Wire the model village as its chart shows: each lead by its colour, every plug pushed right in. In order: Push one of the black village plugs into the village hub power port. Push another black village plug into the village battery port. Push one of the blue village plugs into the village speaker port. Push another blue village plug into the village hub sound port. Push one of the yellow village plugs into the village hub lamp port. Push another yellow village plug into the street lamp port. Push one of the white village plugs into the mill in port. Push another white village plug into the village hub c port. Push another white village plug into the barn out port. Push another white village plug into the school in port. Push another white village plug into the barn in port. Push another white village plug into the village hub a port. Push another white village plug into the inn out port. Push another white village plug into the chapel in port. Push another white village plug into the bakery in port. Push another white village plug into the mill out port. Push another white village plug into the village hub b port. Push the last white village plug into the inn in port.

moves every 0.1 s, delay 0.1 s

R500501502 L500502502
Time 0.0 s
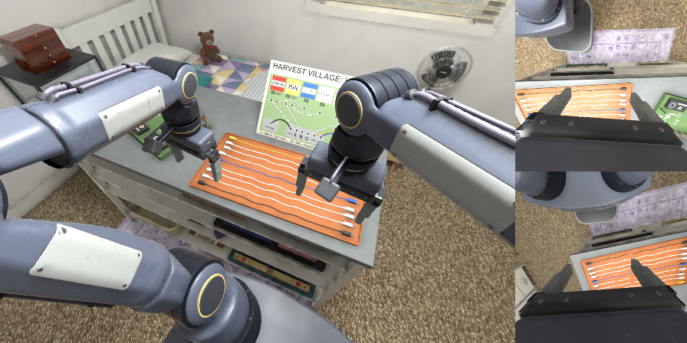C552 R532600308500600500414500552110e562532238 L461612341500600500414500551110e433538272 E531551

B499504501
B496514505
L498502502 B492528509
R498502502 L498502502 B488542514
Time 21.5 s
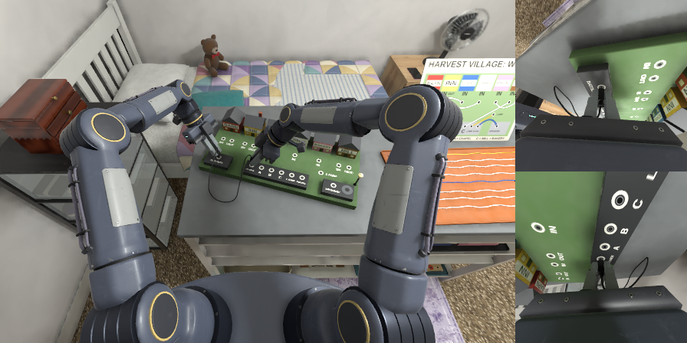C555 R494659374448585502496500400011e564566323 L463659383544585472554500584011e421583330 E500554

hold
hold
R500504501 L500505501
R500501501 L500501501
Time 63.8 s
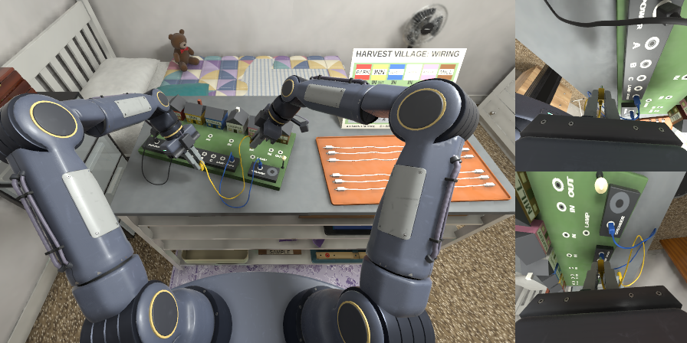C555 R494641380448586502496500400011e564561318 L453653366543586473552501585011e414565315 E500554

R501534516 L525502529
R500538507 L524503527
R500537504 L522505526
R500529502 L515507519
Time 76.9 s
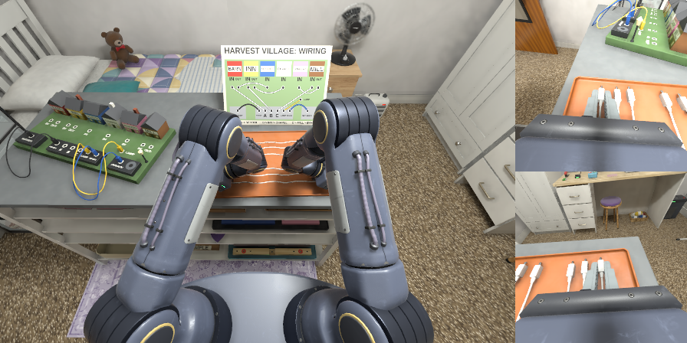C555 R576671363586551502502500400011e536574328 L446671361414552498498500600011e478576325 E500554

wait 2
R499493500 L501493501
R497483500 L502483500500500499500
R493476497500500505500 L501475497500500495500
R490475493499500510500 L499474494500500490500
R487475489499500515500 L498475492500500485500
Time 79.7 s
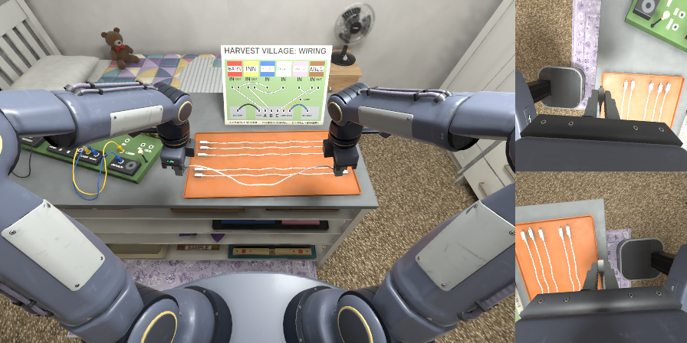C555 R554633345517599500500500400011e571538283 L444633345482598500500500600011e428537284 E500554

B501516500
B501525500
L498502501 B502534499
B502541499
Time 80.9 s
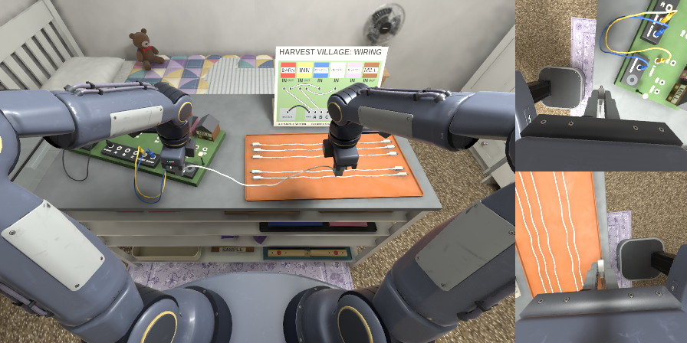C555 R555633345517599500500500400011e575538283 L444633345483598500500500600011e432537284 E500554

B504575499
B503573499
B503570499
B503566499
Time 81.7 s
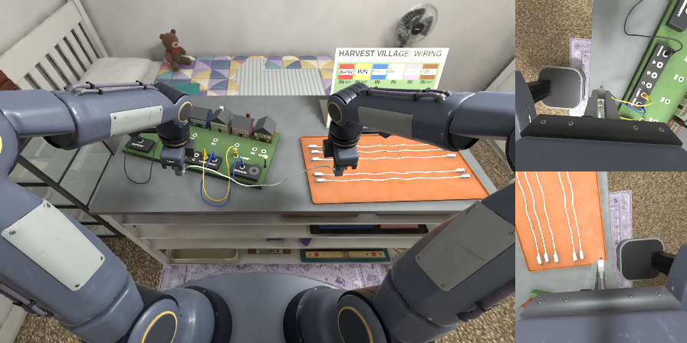C555 R554633345517599500500500400011e573538283 L444633345483598500500500600011e431537284 E500554

B501535499
B501527500
B501519500
B501510500
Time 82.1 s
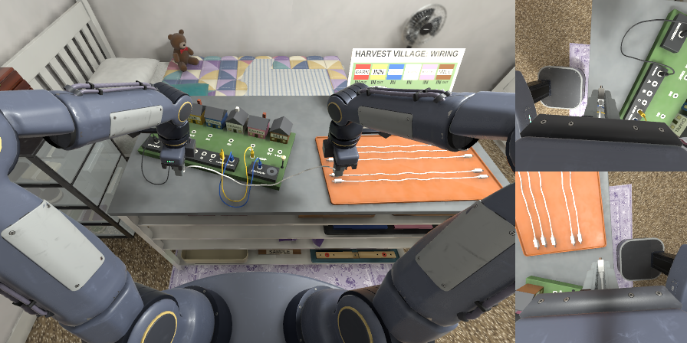C555 R555633345517599500500500400011e572538283 L444633345483598500500500600011e430537284 E500554

hold
hold
hold
hold
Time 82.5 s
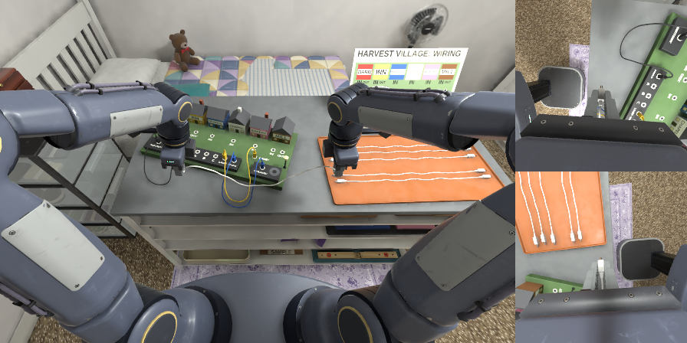C555 R554633345517599500500500400011e570538283 L444633345482598500500500600011e428537284 E500554

R497502501500500501500 L500502501
R484504499500501505500 L500506503499503497500
R468506496500502510500 L501511505498505493500
R453507494501503515500 L501516507498507489500
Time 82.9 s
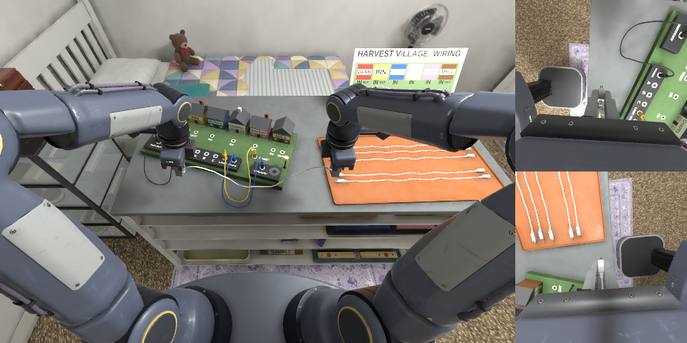C555 R551634344513599500499500400011e570538284 L444634345485599499503501600011e428537284 E500554

R444508492501504518500 L501518507497508488500
R442508491501504519500 L501517507497509488500
R442509492501504519500 L502517507498510488500
R443508492501503520500 L501518506498509487500
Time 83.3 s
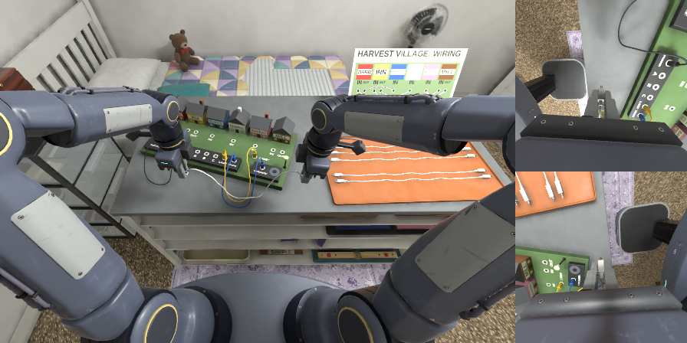C555 R528636340488599502494501400011e570538284 L445640348501600496515504599011e425540289 E500554

R442508493501503520500 L501518506497509487500
R449506500501503519500 L501517507497509487500
R457506509501503519500 L502517507497509488500
R475504528501499516500 L502516507497509488500
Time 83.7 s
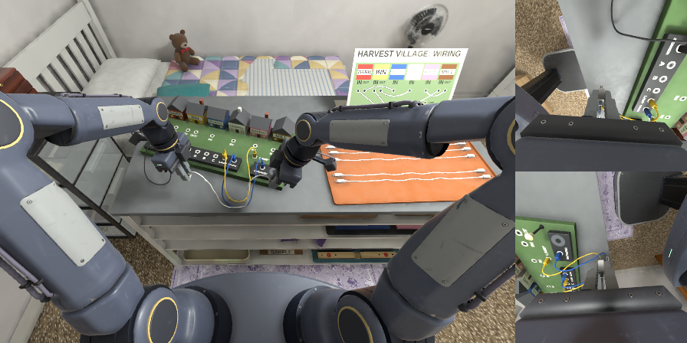C555 R506639339463593504489500401011e569540289 L445647350519598491528503596011e421544294 E500554

R492503545501496512500 L503514507497509487500
R504502554501499507500 L503512509497509487500
R509503555501506504500 L504511511497509488500
R512503552500513502500 L507509519497509490500
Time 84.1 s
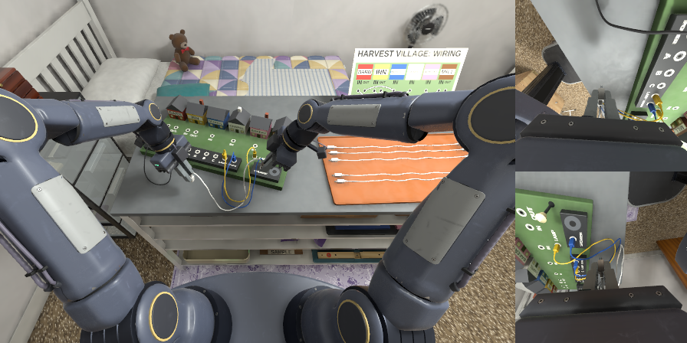C555 R503639356450586505490500400011e572547300 L446652353534593483541502591011e415551301 E500554

R513505550500517501500 L511508528497508491500
R513510548501519500500 L516503536497507493500
R513517545501519499500 L517498540497506494500
R512525540500519500500 L517497540498504497500
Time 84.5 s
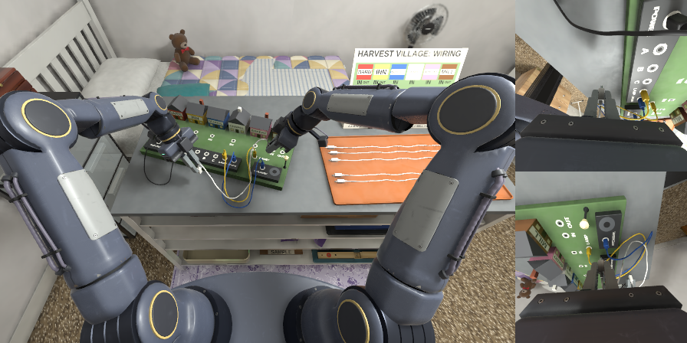C555 R508642375451586517468500405011e570552308 L451654364542587475551500586011e414562313 E500554

R511531536500518500500 L516500538499502498500
R511535533500517500500 L515503537
R510535530500516500500 L513505535
R507528523501511500500 L509508524
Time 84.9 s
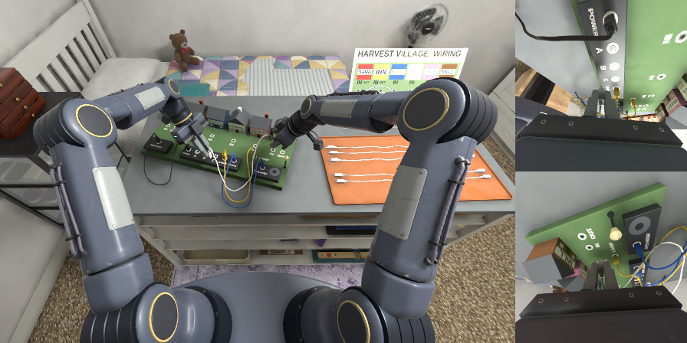C555 R513654390457586528445499416011e566559316 L457653379544586472554500584011e420573324 E500554

R503518514501505500500 L506509513
R501509506
L501503503
R500502501
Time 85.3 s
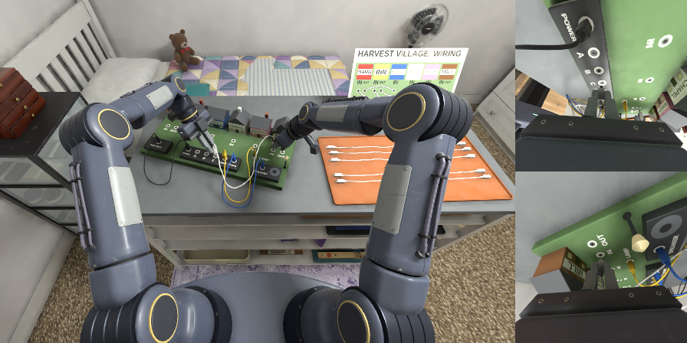C555 R514660395459586531439500421011e564564321 L460655384544586473553500584011e424579328 E500554

hold
L500502501
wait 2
R500503502 L501504501
R499505502 L502507501
R499506502 L502508501
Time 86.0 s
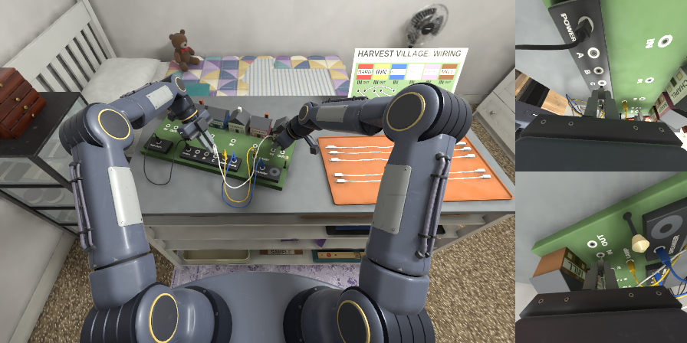C555 R514661395459586531439500421011e564564321 L460656384544586473553500585011e424580329 E500554

R500507501 L500507502
R501508501 L500508502
R500510501 L500510501
R500512501 L500513501
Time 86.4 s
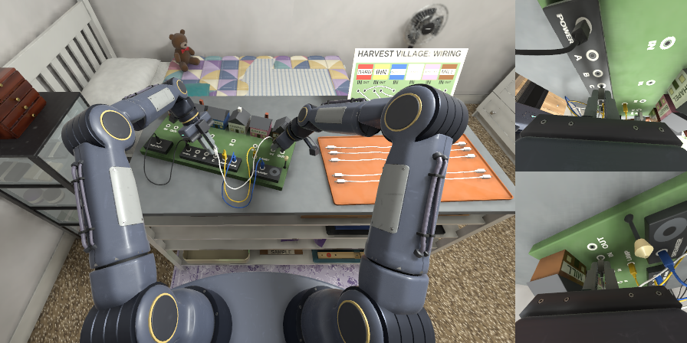C555 R514662395459585532439500421011e564565322 L460658384544586473553500585011e424581329 E500554

R500514501 L500514501
R500513501499500499500 L500513501
hold
hold
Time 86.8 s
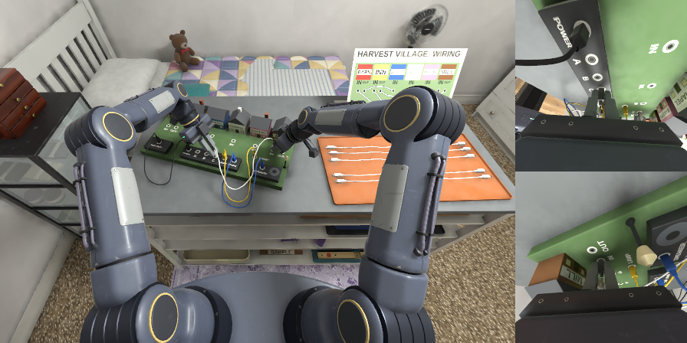C555 R514665395458585532439500421011e564567323 L460660385544585473553499585011e424582330 E500554

R500504501 L500505501
R500501501 L500502501
R500500501 L500501501
L500501501500500501500
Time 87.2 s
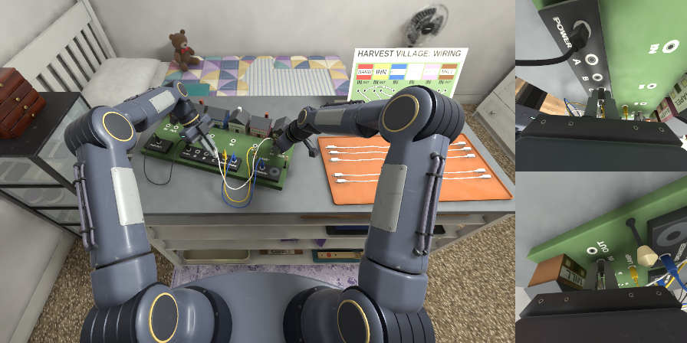C555 R514664395459586531439500421011e564566323 L460660384544585472553500585011e424582330 E500554

hold
hold
R500500501500500500510 L500501501500500500510
R500500501500500500507 L500501501500500500507
hold
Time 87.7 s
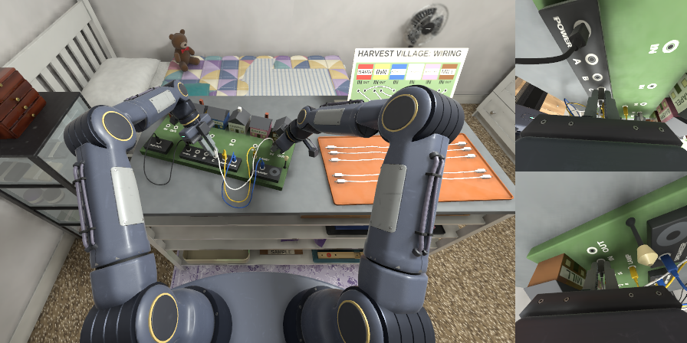C555 R514664395459586531439500421011e563566322 L460660384544586472553500585011e424582329 E500554

hold
R503498499 L498498503
R507490496 L494490505
R510479494 L491480507
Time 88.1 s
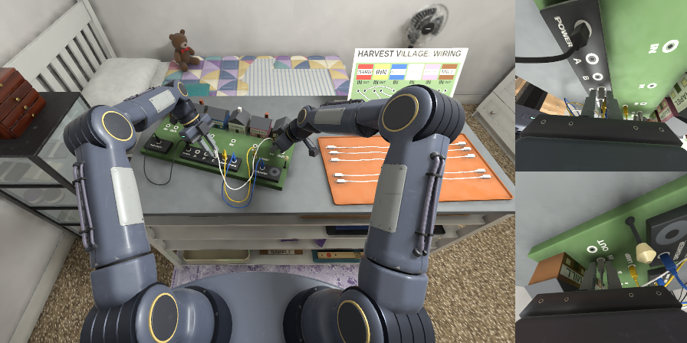C555 R514663394459586531439500421018e564566322 L460659384544586472553500585018e424582329 E500554

R511470493499500498500 L489472508501500501500
R511461493497500496500 L489464508502500504500
R510453493494500493500 L490456507504500507500
R512454491493498491500 L492455502505499509500
